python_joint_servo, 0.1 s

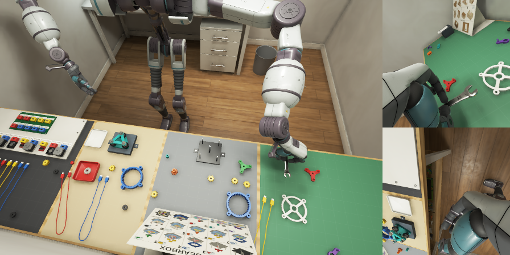R joints 49 104 -75 133 155 -16 74, 398 -316 132, 45 89 -5, -3 -4 -100, 22, tips 21 37 154, 30 79 154, 6 79 154. L joints 123 73 -123 82 58 -77 109, 662 766 122, 0 2 -100, -1 -100 -2, 0, tips 25 -43 134, 28 -70 136, 9 -55 79. Torso joints 486. Base. Camera 1069 439 984, -51 -13 -85, -18 98 -4
right.servo_j([0.853, 1.820, -1.316, 2.326, 2.704, -0.284, 1.295])
right.gripper.move(0.022)
right.move_thumb(0.021, 0.037, 0.154)
right.move_index(0.030, 0.079, 0.154)
right.move_middle(0.006, 0.079, 0.154)
left.servo_j([2.146, 1.270, -2.151, 1.431, 1.005, -1.339, 1.896])
left.gripper.move(0.000)
left.move_thumb(0.025, -0.043, 0.134)
left.move_index(0.028, -0.070, 0.136)
left.move_middle(0.009, -0.055, 0.079)
torso.move(0.486)
base.move(0.000, 0.000, 0.000)

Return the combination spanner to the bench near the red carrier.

right.gripper.move(0.023)
right.move_index(0.030, 0.080, 0.154)
left.servo_j([2.106, 1.246, -2.131, 1.273, 1.036, -1.271, 1.812])
left.move_thumb(0.025, -0.050, 0.130)
left.move_index(0.029, -0.062, 0.131)
